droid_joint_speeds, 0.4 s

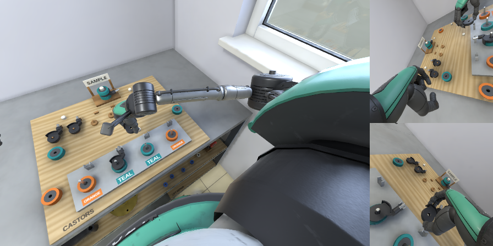R joints 52 47 -69 123 30 -71 55, 440 -68 111, 2 1 -100, 95 31 2, 42, tips 15 18 124, 24 74 125, 6 74 125, -10 41 57, -21 41 52. L joints 51 65 -48 94 93 -61 -33, 518 288 155, -1 -1 -100, -64 77 0, 12, tips 17 -28 107, 17 -66 108, 7 -44 74, -10 -40 66, -22 -39 59. Torso joints 290. Base. Camera 95 -44 554, 45 -37 -81, -58 -82 5

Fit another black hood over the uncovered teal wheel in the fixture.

[-0.24, 0.31, -0.04, 0.51, -0.23, -0.07, 0.21, 0.72, 0.000, 0.000, 0.000, 0.000, 0.000, 0.000, 0.000, 0.000, 0.000, -0.002, 0.003, -0.003, 0.000, 0.000, 0.000, 0.00, 0.00, 0.00, -0.01, 0.00, 0.00, 0.00, 0.88, 0.000, 0.000, 0.000, 0.000, 0.000, 0.000, 0.000, 0.000, 0.000, 0.000, 0.000, 0.000, 0.000, 0.000, 0.000, 0.000, 0.000, 0.000, 0.000]
